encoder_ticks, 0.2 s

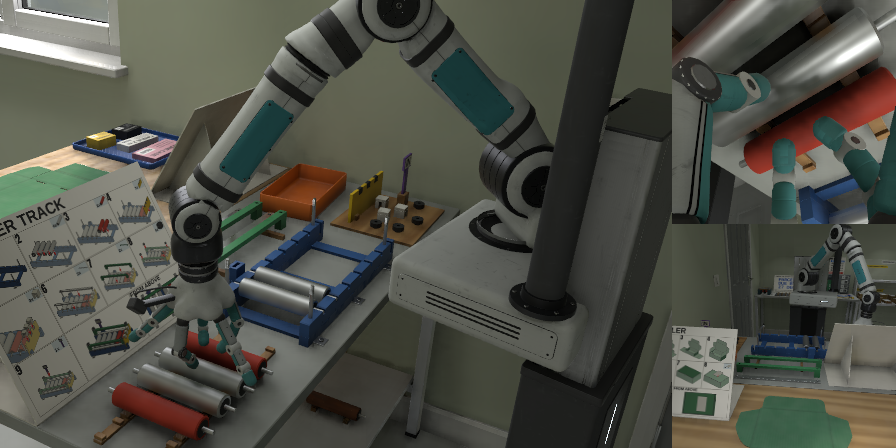R joints -48 38 107 -6 37 132, 409 360 67, 1 -8 -100, 17 -98 8, 43, tips 0 -29 146, 111 -36 131, 18 24 146, -17 24 146, -112 -36 130. Torso joints 692. Base. Camera -289 1046 756, 51 -75 -42, -81 -58 7
1507,2486,3267,1983,2470,3552,43,0,-29,146,111,-36,131,18,24,146,-17,24,146,-112,-36,130,692,0,0,2048

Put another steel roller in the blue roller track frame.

1507,2486,3267,1983,2470,3552,44,0,-30,147,113,-37,129,18,24,147,-17,25,147,-114,-37,128,692,0,0,2048
